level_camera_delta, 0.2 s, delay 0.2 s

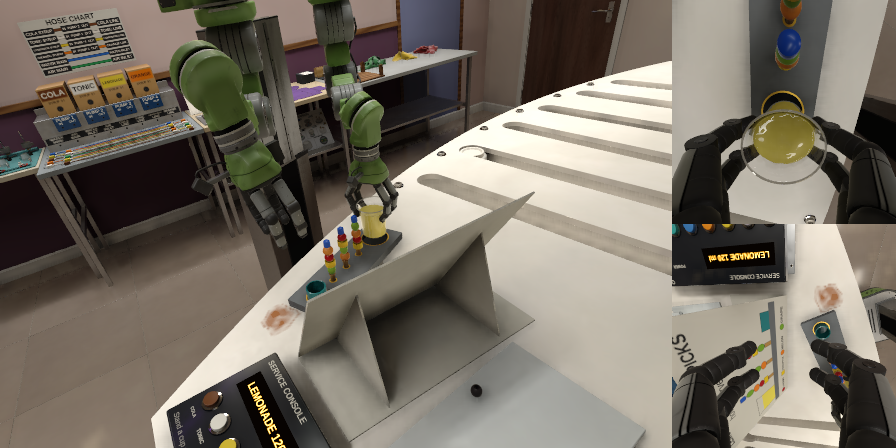R -135 326 534, 22 98 -5, -49 15 86, 60, tips 19 -38 146, 18 38 147, -18 38 147, -18 -38 147. L 26 498 848, 0 100 1, -84 0 54, 56, tips 19 36 147, 18 -36 147, -18 -35 147, -18 35 147. Base. Camera 595, -7 52 85, 99 14 0

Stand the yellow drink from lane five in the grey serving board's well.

R500500501500500500501t500500500i500500500m500500500r500500500 L495499494499502501484t500496499i500506499m500506499r500494499 B500500500
